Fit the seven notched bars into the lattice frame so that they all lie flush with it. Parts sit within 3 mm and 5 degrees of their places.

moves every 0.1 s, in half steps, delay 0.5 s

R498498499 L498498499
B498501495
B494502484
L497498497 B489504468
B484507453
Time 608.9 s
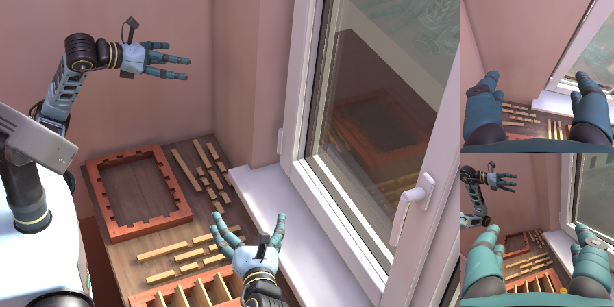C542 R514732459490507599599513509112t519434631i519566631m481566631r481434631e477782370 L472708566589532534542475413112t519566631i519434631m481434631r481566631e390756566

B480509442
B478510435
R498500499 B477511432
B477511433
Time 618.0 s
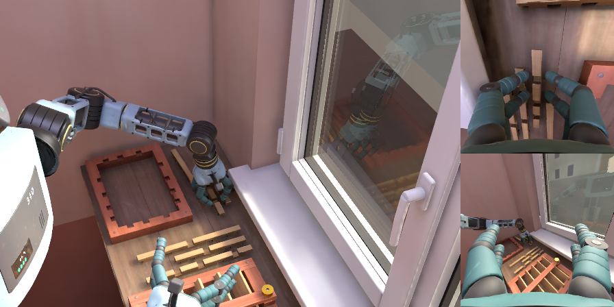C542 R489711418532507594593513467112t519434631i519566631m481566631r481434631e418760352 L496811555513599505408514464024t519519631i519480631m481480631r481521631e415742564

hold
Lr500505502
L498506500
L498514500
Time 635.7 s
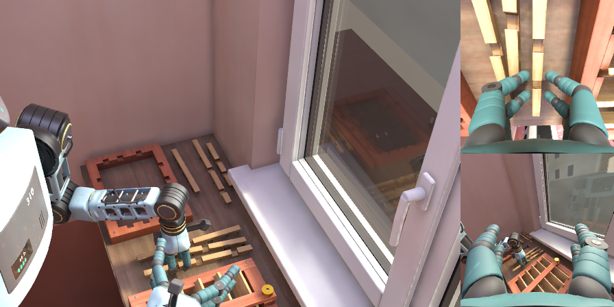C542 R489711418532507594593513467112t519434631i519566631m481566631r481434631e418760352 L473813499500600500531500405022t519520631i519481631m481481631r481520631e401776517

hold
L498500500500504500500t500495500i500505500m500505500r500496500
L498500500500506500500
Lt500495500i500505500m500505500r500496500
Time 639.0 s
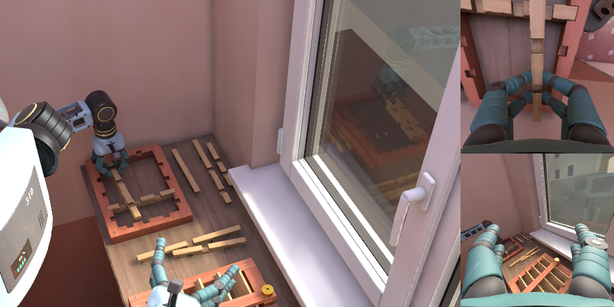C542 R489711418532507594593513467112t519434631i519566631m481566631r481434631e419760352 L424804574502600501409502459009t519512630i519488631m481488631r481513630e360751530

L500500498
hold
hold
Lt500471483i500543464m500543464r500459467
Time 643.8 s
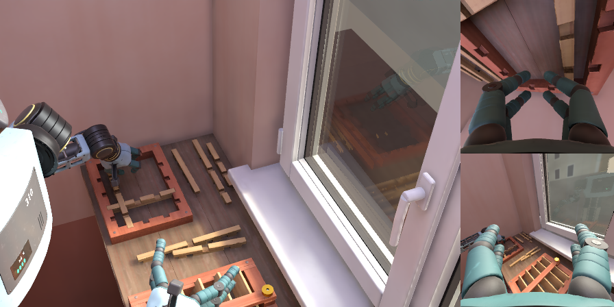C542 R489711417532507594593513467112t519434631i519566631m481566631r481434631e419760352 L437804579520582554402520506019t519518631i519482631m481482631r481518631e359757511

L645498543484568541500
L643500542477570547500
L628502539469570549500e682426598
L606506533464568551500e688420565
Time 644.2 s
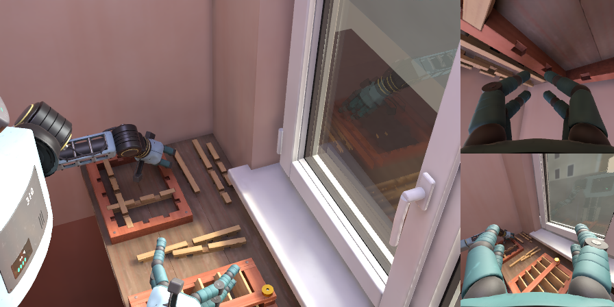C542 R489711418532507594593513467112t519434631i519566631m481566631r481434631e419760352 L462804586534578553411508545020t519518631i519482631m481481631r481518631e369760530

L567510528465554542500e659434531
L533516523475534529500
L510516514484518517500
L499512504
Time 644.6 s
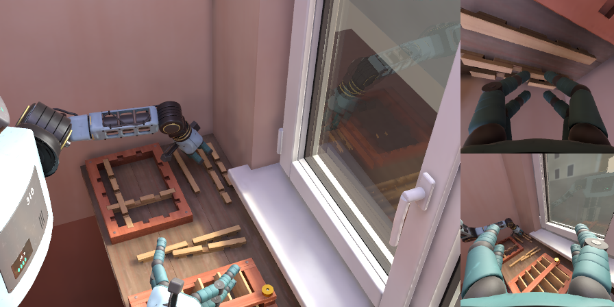C542 R489711418533507594593513467112t519434631i519566631m481566631r481434631e418760352 L488806592529591531436495577020t519518631i519482631m481481631r481518631e393753555

hold
L498500499
hold
hold
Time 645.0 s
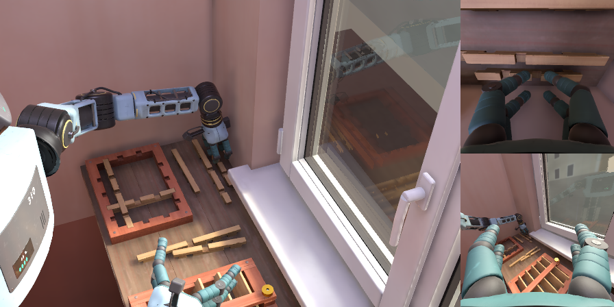C542 R490711418532507594593513467112t519434631i519566631m481566631r481434631e418760352 L499810596512599506463498593020t519518631i519482631m481481631r481518631e422743562

hold
L496506499501500498500t500501500i500499500m500499500r500501500
L496514501501498498500
L496522501t500501500
L498524499
L498520499
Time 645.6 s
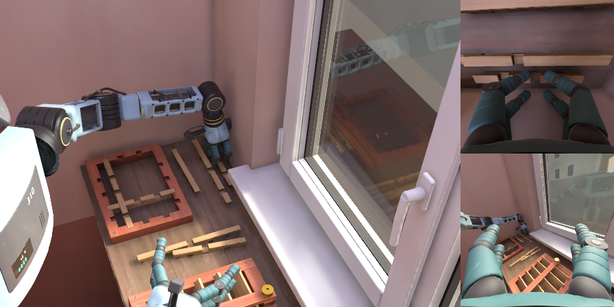C542 R489711418532507594593513467112t519434631i519566631m481566631r481434631e418760352 L500811596510599504465500594020t519518631i519482631m481481631r481518631e426742561

L498512499
L495504497500500500500
L488500495499500502500
L482498492498500507500
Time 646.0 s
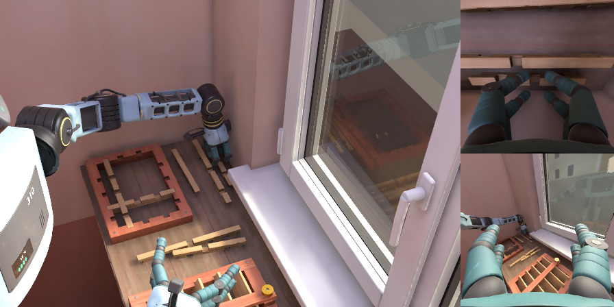C542 R489711418532507594593513467112t519434631i519566631m481566631r481434631e418760352 L499813597511599504464500593022t519519631i519481631m481481631r481519631e426743561

L477498490496500509500
L472498489497500511500
L472498489495500512500
L475498490496500509500
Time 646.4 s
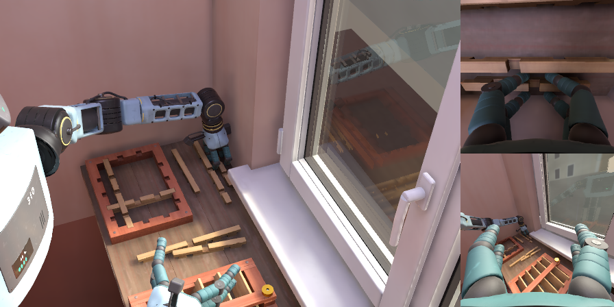C542 R489711418532507594593513467112t519434631i519566631m481566631r481434631e418760352 L499816596511599504464500593022t519519631i519481631m481481631r481519631e427744560

L482496492498500507500
L488490495499500504500
L495484497
L500474498498492500500
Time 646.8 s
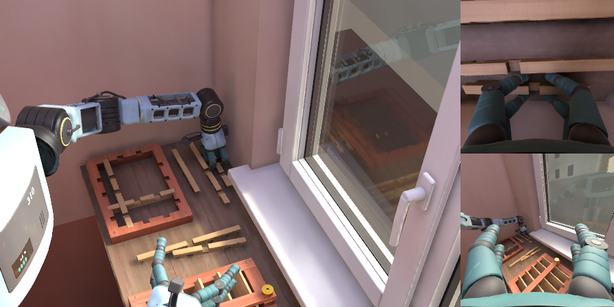C542 R489711418532507594593513467112t519434631i519566631m481566631r481434631e418760352 L496816595506600503464500593022t519519631i519481631m481481631r481519631e425744560

L502468500500478500500
L501470498500444500500
L501478496500410500500
L499486494498384500500
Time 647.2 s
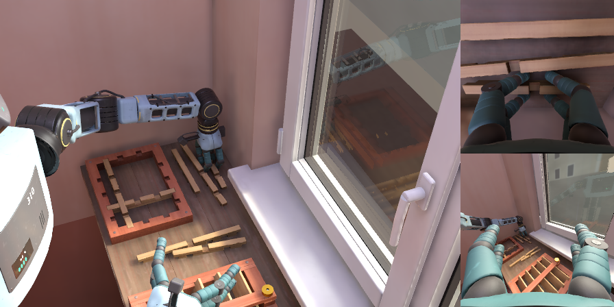C542 R489711418532507594593513467112t519434631i519566631m481566631r481434631e418760352 L493816594501600501464500593022t519519631i519481631m481481631r481519631e424744561

L499492494500372498500
L499496494500368498500
L499502494500368500500
L501504496500382500500
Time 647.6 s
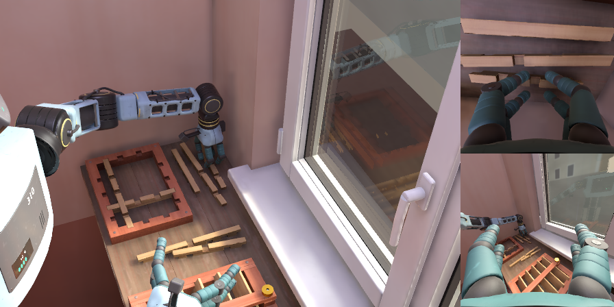C542 R489711418532507594593513467112t519434631i519566631m481566631r481434631e418760352 L493812594501600501451500587022t519519631i519481631m481481631r481519631e424742562

L499508496500400500500
L499512496500434500500
L497516497500462500500
L498516499
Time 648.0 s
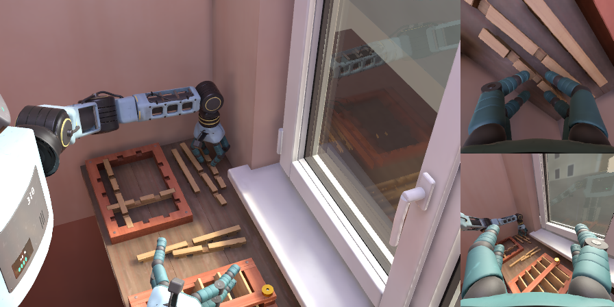C542 R489711418532507594593513467112t519434631i519566631m481566631r481434631e418760352 L493810593501600501405500532022t519519631i519481631m481481631r481519631e424745560

L498516499
L500512498
L500508498
L498504499
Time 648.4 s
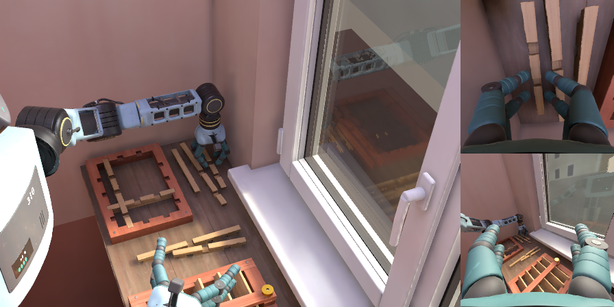C542 R489711418532507594593513467112t519434631i519566631m481566631r481434631e418760352 L493812593500600500404500470022t519519631i519481631m481481631r481519631e425748558

hold
hold
hold
Lt500495500i500505500m500505500r500495500
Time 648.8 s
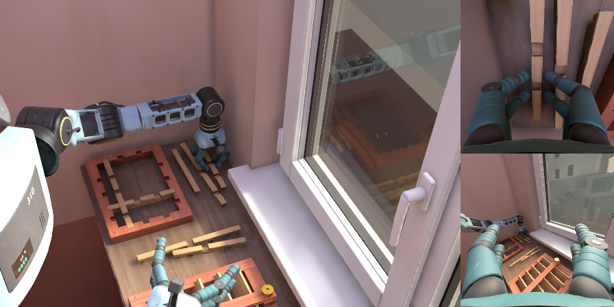C542 R489711418532507594593513467112t519434631i519566631m481566631r481434631e418760352 L493815593500600500407500464022t519519631i519481631m481481631r481519631e426749557

L498500499
Lt500495500i500505500m500505500r500495500
L498498499t500495500i500505500m500505500r500495500
Lt500499500i500501500m500501500r500499500
Lt500488494i500520491m500519491r500481491
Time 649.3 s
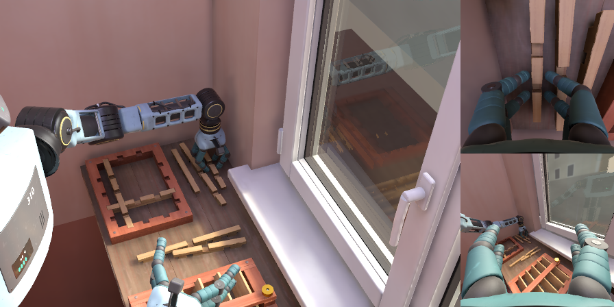C542 R489711418532507594593513467112t519434631i519566631m481566631r481434631e418760352 L493816593500600500407500464022t519519631i519481631m481481631r481519631e426749556

Lt500477487i500535478m500534479r500466479
L498492499t500473483i500540471m500539472r500461472
L492470500500496498500i500540471m500539472
L482448501500490498500t500473483i500541468m500541469r500461470
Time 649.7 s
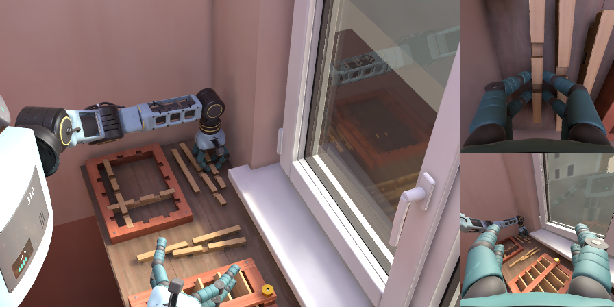C542 R489711418532507594593513467112t519434631i519566631m481566631r481434631e418760352 L493816593500600500407500464013t519514631i519485632m481485631r481515631e426749556

L454434497500466498500i500543466m500542467r500460468
L423434491500440500500t500472482i500543465m500542466r500459467
L391450479500416500500
L370470468500404502500m500543466
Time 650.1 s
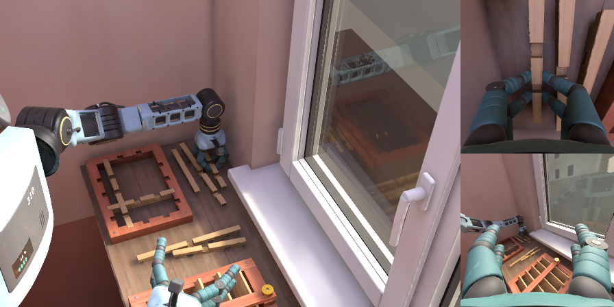C542 R489711418532507594593513467112t519434631i519566631m481566631r481434631e418760352 L493816593500600500407500464009t519512630i519486631m481487631r481512630e426749556

L356486463500400502500
L351494460500400502500
L350498462500402502500e387538424
L352500464499404502500e380510436
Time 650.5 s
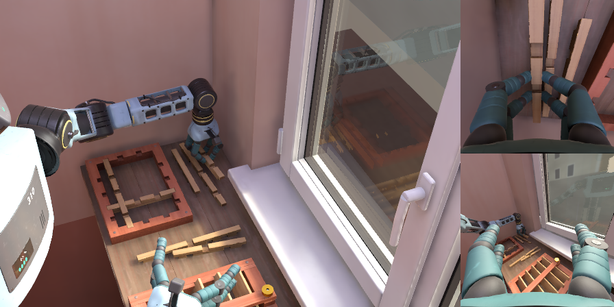C542 R490711418532507594593513467112t519434631i519566631m481566631r481434631e418760352 L487806592501600500414501448009t519511630i519487631m481487630r481512630e417750559

L362504468499406502500e390494442
L379506471499412502500e412498438
L414512479499426502500e448508443
L449520486499446502500
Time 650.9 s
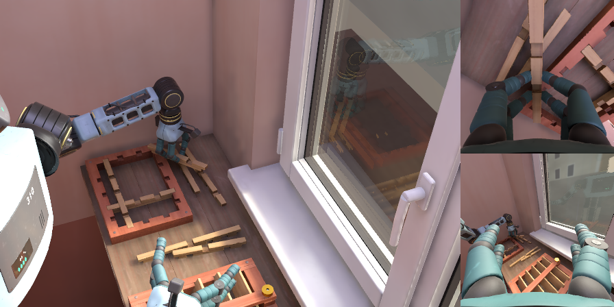C542 R489711418532507594593513467112t519434631i519566631m481566631r481434631e418760352 L464802586501600501456502410009t519511630i519487631m481487630r481512630e396758550

L476522494499468502500
L489520499
L496514499i500544464m500543465
L498508499
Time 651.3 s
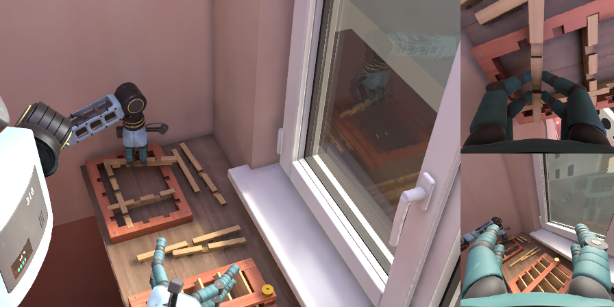C542 R489711418532507594593513467112t519434631i519566631m481566631r481434631e419760352 L440803581500600502511502401009t519511630i519487631m481487630r481512630e377760539

hold
hold
L498500499
hold
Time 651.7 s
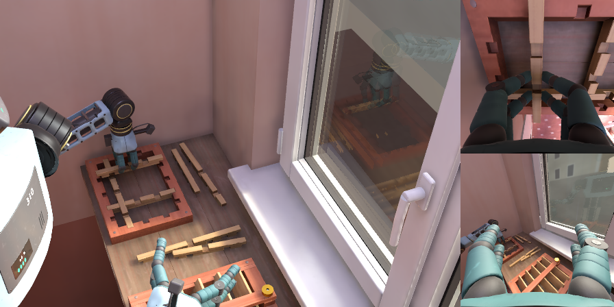C542 R489711418532507594593513467112t519434631i519566631m481566631r481434631e419760352 L434806579499600501535501407009t519511630i519487631m481487630r481512630e374762533

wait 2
L500500500502500500500
L500502500502502500500
L500506498502502500500
L498510499
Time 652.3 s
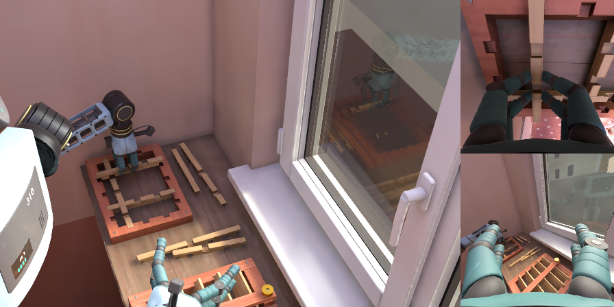C542 R489711418532507594593513467112t519434631i519566631m481566631r481434631e419760352 L433807579499600501536501407009t519511630i519487631m481487630r481512630e374762533

L498512499
L498512500
L498512500
L500512500
L500514498502500500500
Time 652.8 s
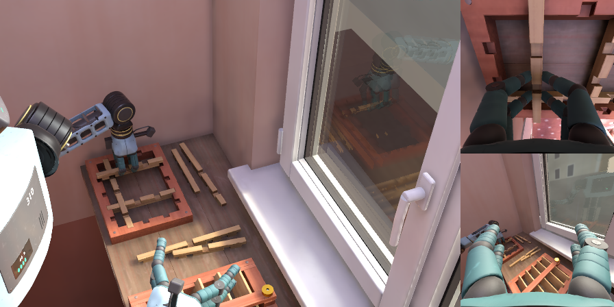C542 R489711418532507594593513467112t519434631i519566631m481566631r481434631e419760352 L434808579499600502535502406009t519511630i519487631m481487630r481512630e374762532

L498514499
L498512499
L498514499
L500510500
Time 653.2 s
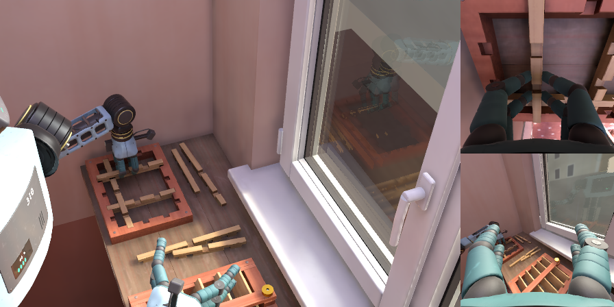C542 R489711418532507594593513467112t519434631i519566631m481566631r481434631e419760352 L434811579499600502535502406009t519511630i519487631m481487630r481512630e374762532

hold
hold
Lt500473483i500544463
hold
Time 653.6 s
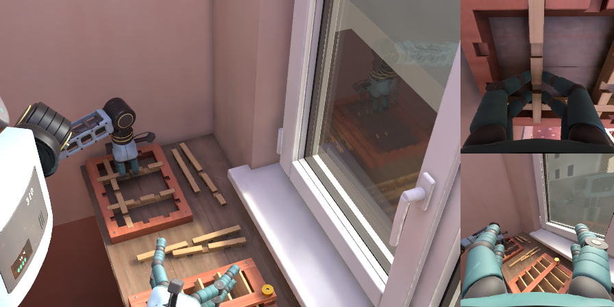C542 R489711418532507594593513467112t519434631i519566631m481566631r481434631e419760352 L434813579499600502535503406009t519511630i519487631m481487630r481512630e374763531

hold
L498500500t500485493i500526486m500525486r500476487
L498498500t500499500i500499500m500499500r500499500
L498496499502500500500t500502500i500498500m500498500r500502500
L500494498t500502500i500498500m500498500r500502500
L498492499
L498488500502500500500
L500472498513504495500
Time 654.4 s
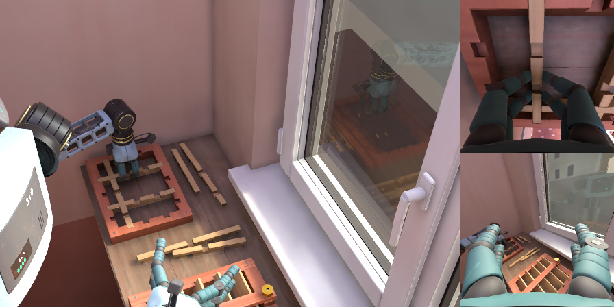C542 R489711418532507594593513467112t519434631i519566631m481566631r481434631e419760352 L434814579499600503535503406009t519512630i519487631m481487630r481512630e374763531

L503458497529514491500
L522454496556532484500i500499500r500501500
L547460496574554481500t500502500m500499500r500502500
L589472500569574486500t500503501e468474496
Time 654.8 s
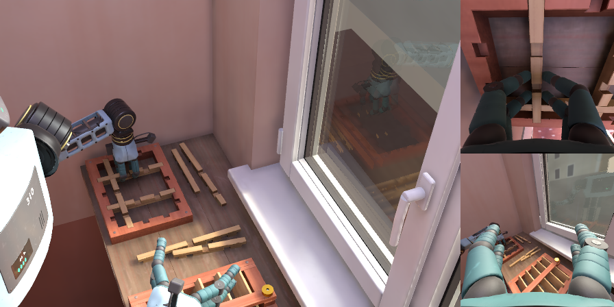C542 R489711418532507594593513467112t519434631i519566631m481566631r481434631e419760352 L434813579499600503535504406015t519515630i519483631m481484631r481515631e374763531

L623482503551590497500i500499500m500498500r500502500e505478552
L645492508534594510500e546482600
L654500512521596519500e579482622
L656502511509596529500e609472635
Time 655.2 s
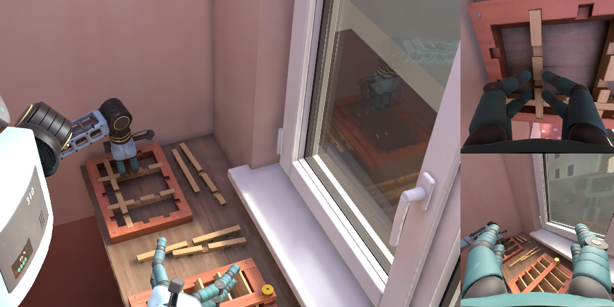C542 R489711418532507594593513467112t519434631i519566631m481566631r481434631e419760352 L435807580504598519528517405015t519515630i519483631m481484631r481515630e369761527

L650502513497596538500
L625506513476588552500
L594510513458576562500
L556514510455552557500
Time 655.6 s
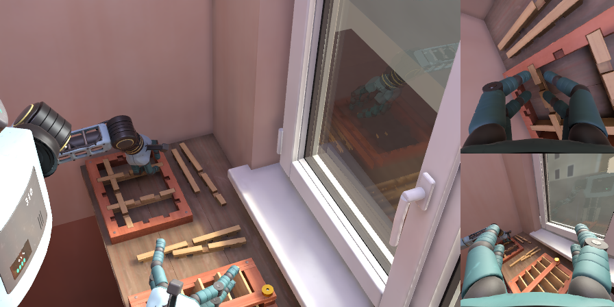C542 R489711418532507594593513467112t519434631i519566631m481566631r481434631e418760352 L454803581525586544484548414019t519517631i519482631m481482631r481517631e368758533

L528514511462532543500
L506512507475514523500
L499506502
hold
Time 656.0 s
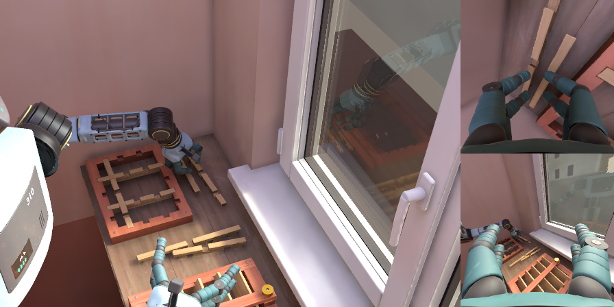C542 R489711418532507594593513467112t519434631i519566631m481566631r481434631e419760352 L480805582526592528431538439019t519518631i519482631m481482631r481518631e390752555

L498498500500500500500
hold
hold
hold
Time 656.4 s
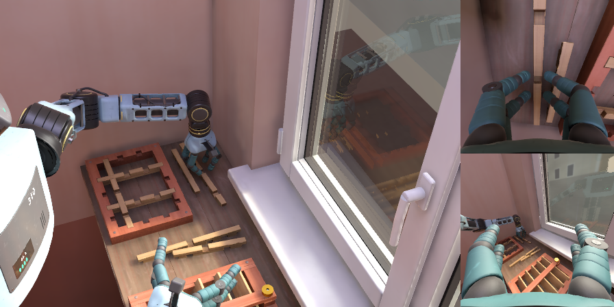C542 R490711418532507594593513467112t519434631i519566631m481566631r481434631e418760352 L487809583501600502411502454019t519518631i519482631m481482631r481518631e413743564

hold
L498508499
L498516499
L498524499
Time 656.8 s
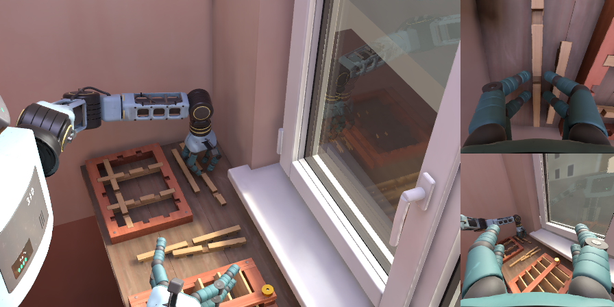C542 R489711418532507594593513467112t519434631i519566631m481566631r481434631e418760352 L487810583500600500411500455019t519518631i519482631m481482631r481518631e414743564

L498524500
L498520499
L498516499
hold
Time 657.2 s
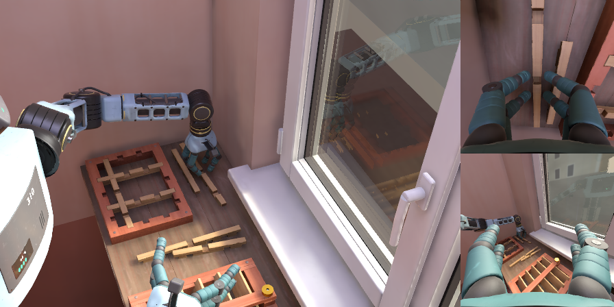C542 R489711418532507594593513467112t519434631i519566631m481566631r481434631e419760352 L487810583500600500411500455019t519518631i519482631m481482631r481518631e414743564

hold
hold
hold
Lt500495500i500505500m500504500r500496500
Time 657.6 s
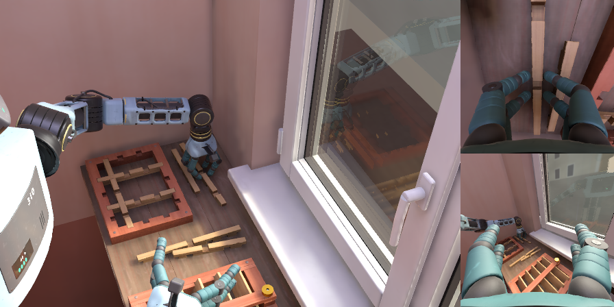C542 R489711418532507594593513467112t519434631i519566631m481566631r481434631e419760352 L487815583500600500411500455019t519518631i519482631m481482631r481518631e415745563

L498500499
Lt500495500i500505500m500504500
L498498499t500501500i500500499m500504501r500496501
L498496499t500494497i500510496m500509497r500492497
L498492499t500481491i500528485m500526486r500474486
L498470499t500471483i500541472m500539472r500461472
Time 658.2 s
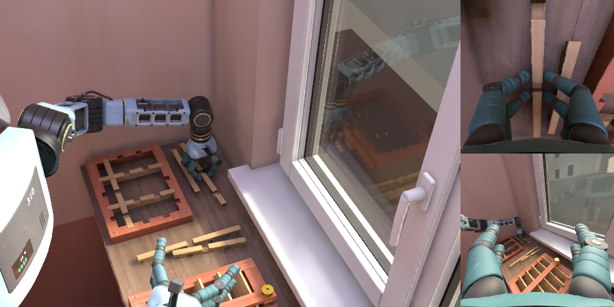C542 R489711418532507594593513467112t519434631i519566631m481566631r481434631e419760352 L487816583500600500411500455017t519516631i519483631m481483631r481517631e415745562

L493448496t500470481i500543467m500541467r500459467
L465432484500504500500r500459468
L431430472500508500500i500543466m500541467r500459468
L394450459502510500500r500459467
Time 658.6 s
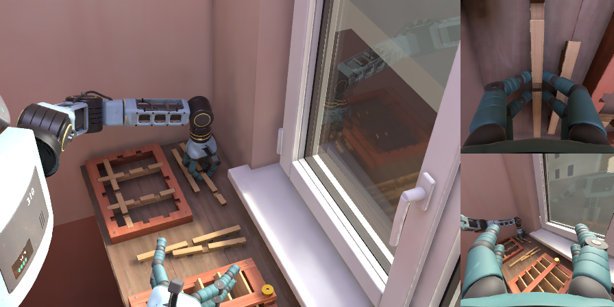C542 R489711418532507594593513467112t519434631i519566631m481566631r481434631e419760352 L487816583500600500411500455011t519513631i519486631m481486631r481514631e415745562

L372472452502510500500i500543465m500542466
L364490453502508501500
L370498453500508502500
L398508464500508502500e408512449
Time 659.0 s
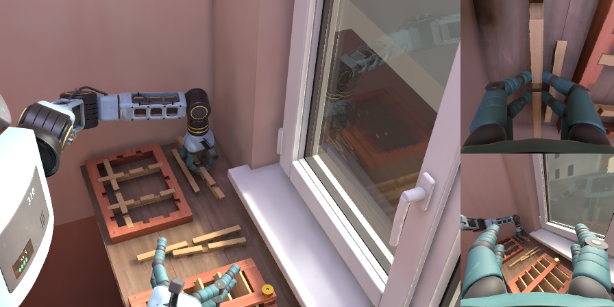C542 R490711418532507594593513467112t519434631i519566631m481566631r481434631e419760352 L484807582501600500410501456009t519512630i519487630m481487630r481512630e411743564

L431518474e440520451
L463522485500504502500e473520466
L483522492
L493516498
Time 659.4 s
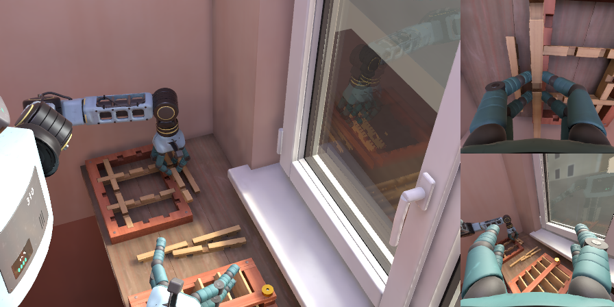C542 R489711418532507594593513467112t519434631i519566631m481566631r481434631e419760352 L463802574502600501408502461009t519512630i519487630m481487630r481512630e390745560

hold
L498502499
L498500499
hold
